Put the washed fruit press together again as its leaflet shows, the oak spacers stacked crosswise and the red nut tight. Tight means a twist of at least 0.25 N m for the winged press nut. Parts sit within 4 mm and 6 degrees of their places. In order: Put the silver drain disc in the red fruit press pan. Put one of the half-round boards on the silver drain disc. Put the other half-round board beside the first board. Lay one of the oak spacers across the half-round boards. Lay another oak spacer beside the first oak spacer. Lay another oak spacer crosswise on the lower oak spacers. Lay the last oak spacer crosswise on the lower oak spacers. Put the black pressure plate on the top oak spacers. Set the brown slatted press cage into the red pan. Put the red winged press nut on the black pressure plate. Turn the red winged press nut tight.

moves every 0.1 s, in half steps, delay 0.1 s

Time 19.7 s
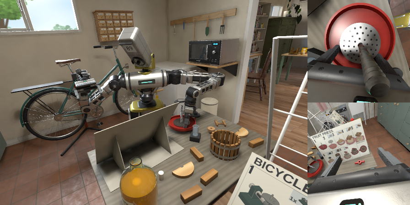C523 R407571449545541421412503452110e363614518 L543636475481598503517500599110e608577520

L515486499
L528466494
L537446490
L532434483497498499500
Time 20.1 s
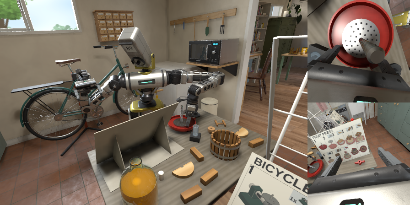C523 R407571449545541421412503452110e363614518 L547631474481598504517500598110e609576522

L523432470496496500496
L512434446490488497500
L503440424485482493496
Re500502500 L497450413479478491500e486482441
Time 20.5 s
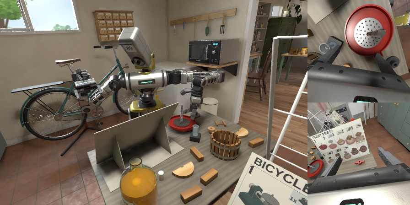C523 R407571449545541421412503452110e363614518 L551617466483598497511505599102e609573522

L496460410477476490496
L495470408475474490500
L493478404476474492495
L491486397479474495500
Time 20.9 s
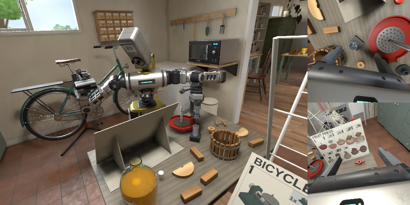C523 R407571449545541421412503452110e364614518 L550609446492597478494521598093e605570510

L489490393480474499495
L488498391488474507500
L485504394492474514496
L482512398499476520500e458504441
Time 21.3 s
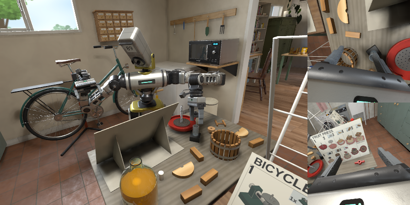C523 R407571449545541421412503452110e363614518 L548607424495594467475531592084e599570496

L479518405505478524496
L478522414509480529500
L476530421511482530496
L476536426511484530500
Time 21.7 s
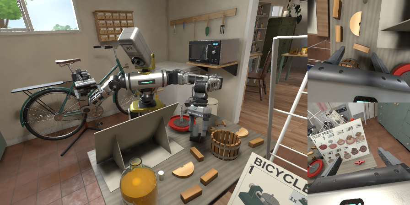C523 R407571449545541421412503452110e363614518 L543611404484594470456520587076e589572483

L475544428511484528500
L473556433509486524500
L472566442508490521500
L478564459503494514500
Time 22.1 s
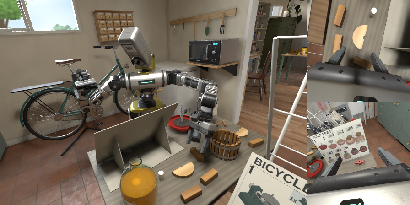C523 R407571449545541421412503452110e363614518 L538621389469592475444504583076e577577473

L486552475500496506497
L494534489498498501497
L497518497
L500508500500500500500
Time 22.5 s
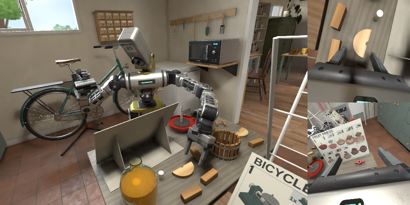C523 R407571449545541421412503452110e363614518 L535630385466591475442500582073e569582469

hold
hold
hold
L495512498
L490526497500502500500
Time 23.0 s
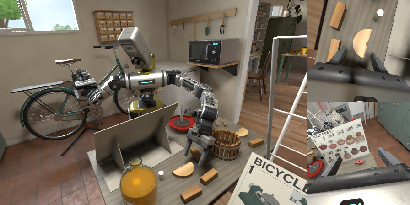C523 R407571449545541421412503452110e363614518 L535630385465591475442500582073e569582469

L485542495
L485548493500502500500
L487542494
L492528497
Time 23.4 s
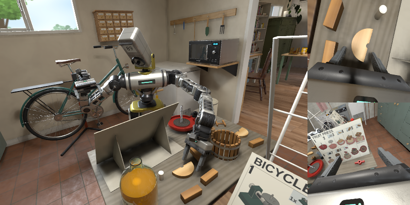C523 R407571449545541421412503452110e363614518 L532638384465591476443500582073e565586468

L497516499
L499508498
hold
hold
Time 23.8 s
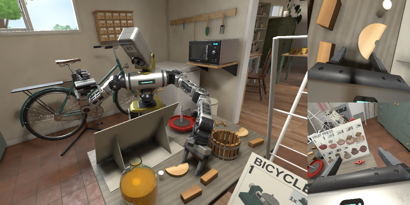C523 R407571449545541421412503452110e363614518 L531642383465591476443500582073e564587467

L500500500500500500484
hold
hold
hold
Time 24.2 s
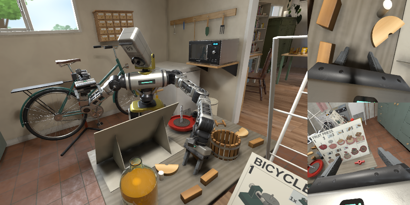C523 R407571449545541421412503452110e363614518 L531643383465591476443500582057e563587467

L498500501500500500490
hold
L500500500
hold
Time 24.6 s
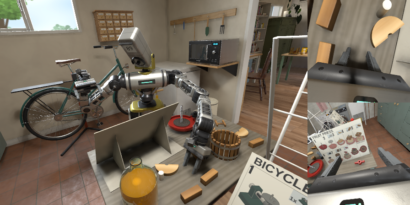C523 R407571449545541421412503452110e363614518 L531643383465591476443500582047e563587467

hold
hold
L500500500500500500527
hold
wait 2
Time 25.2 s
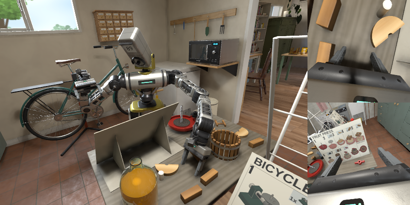C523 R407571449545541421412503452110e363614518 L531643383465591476443500582074e563587467

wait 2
L503492501
L503482503
L508464505
L512452508500504500500
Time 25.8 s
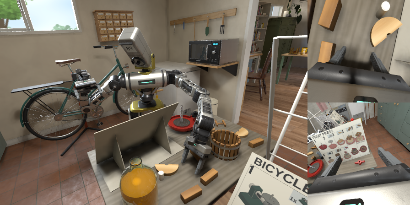C523 R407571449545541421412503452110e363614518 L531640384465591476444500583074e564587467

L518456513501514502500
L522466517499526503500
L527478520500530504500
L527484522500532504500
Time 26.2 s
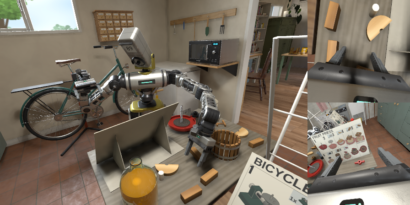C523 R407571449545541421412503452110e363614518 L536631387461590480455500589074e568583469

L527488522498532505500
L527488522498530505500
L527490520498524505500
L521490516500520504500
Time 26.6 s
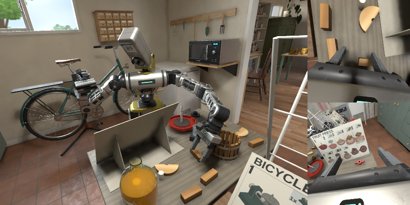C523 R407571449545541421412503452110e363614518 L542629391454588488475500597074e570582470

L517494511499512503500
L508496505
hold
L501500502
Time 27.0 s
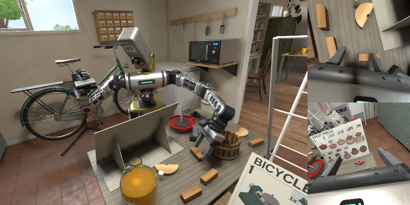C523 R407571449545541421412503452110e363614518 L545627393452587491483501598074e572582470

hold
hold
B499500499
B499500489
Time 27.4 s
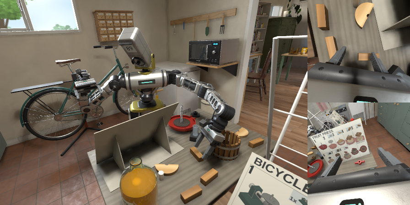C523 R407571449545541421412503452110e363614518 L545627393452587491482500598074e572582471

B500500472
R498500501 L497500499 B500500455
L495500498 B500500446
B500500448
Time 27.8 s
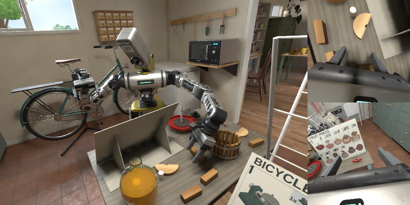C523 R399571456537541417408503460110e362614527 L530628388451587496492500600074e567582464

B500500459
B500500477
L504500500
hold
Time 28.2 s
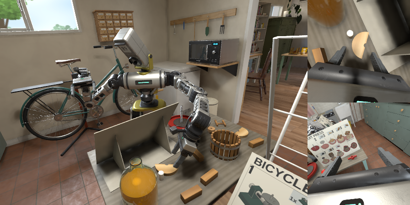C523 R391571465529541413405503470110e361614541 L514627383451587501502500600074e556582454

hold
hold
L500502500
L498510501
L496522500
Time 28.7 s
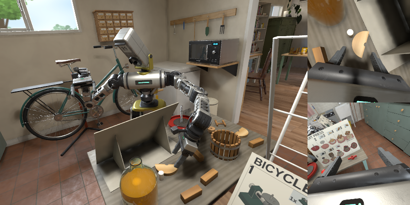C523 R391571465529541413405503470110e361614541 L515628384451587500502500600074e557582454

L491536499
L491546499
L489548500
L489542500
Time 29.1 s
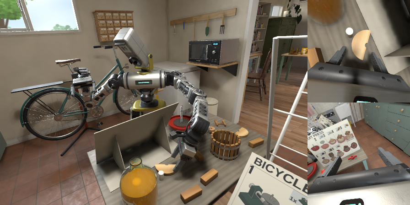C523 R391571465529541413405503470110e361614541 L514634383451587501502500600074e555585454

L492532501
L494520500
L496512500
L497506499
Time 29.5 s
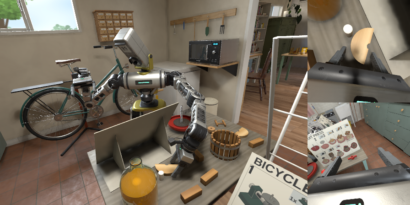C523 R391571465529541413405503470110e361614541 L512641384451587501502500600074e553588454

L500502500
hold
hold
L500500500502500499483
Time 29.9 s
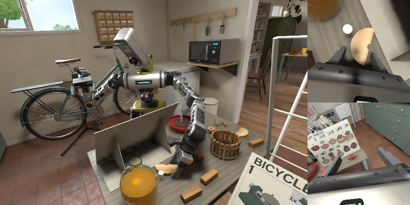C523 R391571465529541413405503470110e361614541 L511642383451587500502500600074e553588454

hold
hold
hold
L500500500500500500490
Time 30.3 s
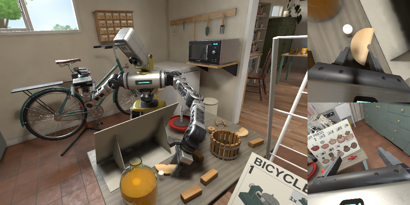C523 R391571465529541413405503470110e361614541 L511642383452587501502500600057e552588453

hold
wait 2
L500492500
L503482501
L516462502497502499500
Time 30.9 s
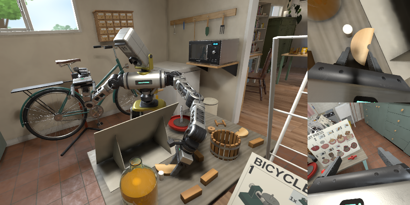C523 R391571465529541413405503470110e361614541 L511642383452587501502500600051e552588453

L531446508497504499500
L552432519494512496500
L566428528492520490500
L569430534489526487500
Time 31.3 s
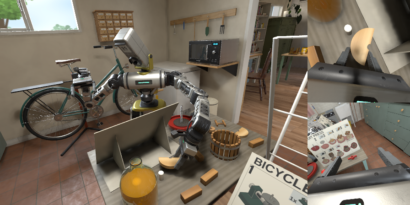C523 R391571465529541413405503470110e361614541 L518631385453588501506502600051e560584455

L559440537489530487500
L552448540488532485500
L545452541488532485500
L538454543491532486500
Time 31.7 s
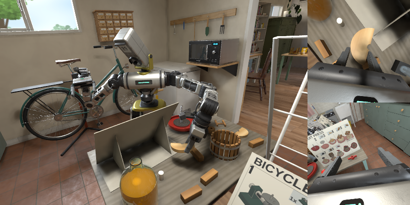C523 R391571465529541413405503470110e361614541 L531618393463593501527510596051e572578461

L534456545491534486500
L531458548491534486500
L528460551491534486500
L523462555493534488500
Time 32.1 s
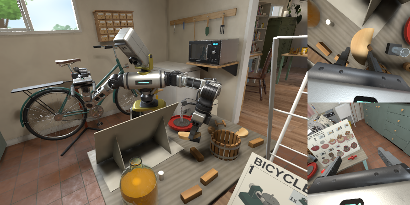C523 R391571465529541413405503470110e361614541 L539609403473596501551513585051e581573466

L519462557495536487500
L514466559498536488500
L510468560498536488500
L508470561498536490500e523478528
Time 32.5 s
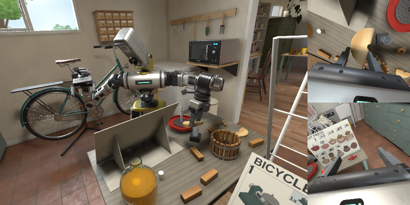C523 R391571465529541413405503470110e361614541 L543601415483599502572511568051e587570472

L505474562498536490500e521472526
L500476562501536491500e519470527
L496480563503536490500e516474524
L494482562505536492500e512474521
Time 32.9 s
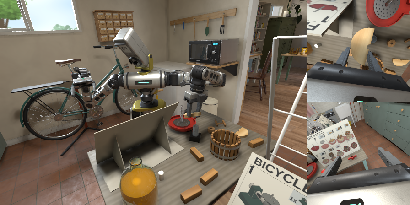C523 R391571465529541413405503470110e361614541 L544595428492600504588506546051e592565478

L492486563505536492500e510472520
L489488562506536493500e506474517
L487490563506536493500e506478515
L487492561508536493500e502476510
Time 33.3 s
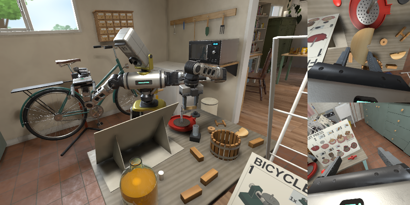C523 R391571465529541413405503470110e361614541 L542592442499600508598499521051e594560483

L484494560510536492500e498474507
L482498558511536494500e495476504
L481500557511536494500e496482500
L481502557511536494500e493478498
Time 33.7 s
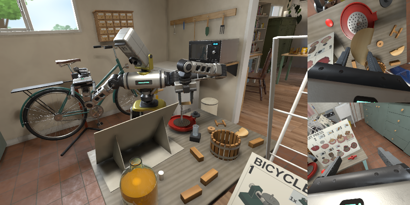C523 R391572465529541413405503470110e361614541 L539591454508599513600493494051e594555484

L478506555513536495500e489478494
L478508553515534494500e484482487
L479510551515534494500
L479514551515534494500
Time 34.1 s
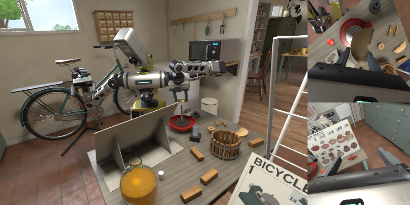C523 R391571465529541413405503470110e362614541 L535592466516597519594490467051e592550483

L478518549516534496500
L477522545518534495500
L477528545518534495500
L476540543518532495500
